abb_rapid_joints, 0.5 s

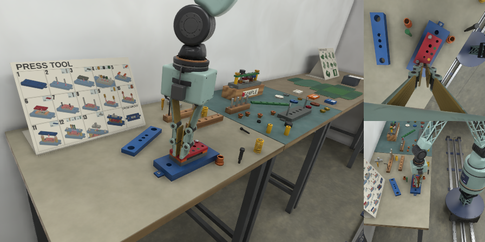R joints -6 30 117 0 33 102, 684 65 929, 0 0 -100, -99 11 0, 10. Torso joints 73. Base. Camera 491 623 1292, 31 -85 -42, -92 -38 10
MoveAbsJ [-5.7,30.3,117.1,-0.2,32.7,102.4], vmax, fine, tool0;
g_MoveTo 9.6;
Set_torso [72.6];
Set_base [0.0,0.0,0.0];

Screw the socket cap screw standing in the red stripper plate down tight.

MoveAbsJ [-5.7,30.2,117.2,-0.3,32.4,104.0], vmax, fine, tool0;
g_MoveTo 20.9;
Set_base [0.0,0.1,0.0];
